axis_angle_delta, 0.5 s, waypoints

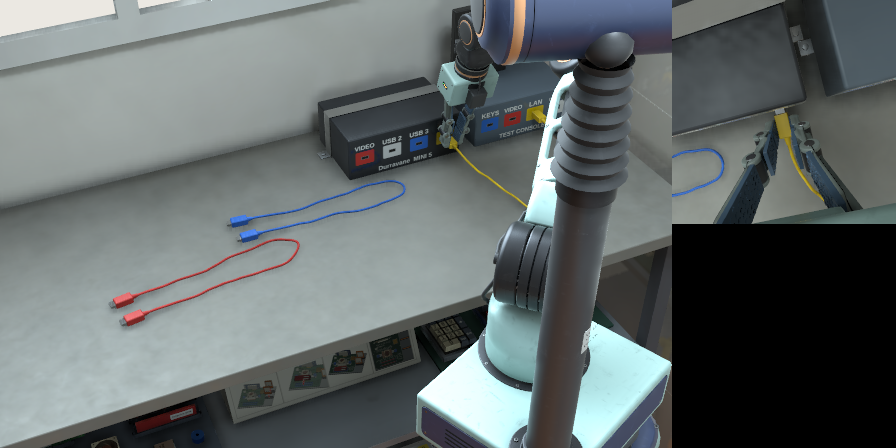R 548 -491 68, 27 -9 -96, -41 -91 -3, 17. Base. Camera -429 816 1112, 56 -55 -61, -72 -69 -4

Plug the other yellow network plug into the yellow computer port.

position: 1.2 -0.5 0.0; rotation: -0.60 -0.79 -0.11 0.5; gripper: 0.0
base: 0.0 0.0 0.0
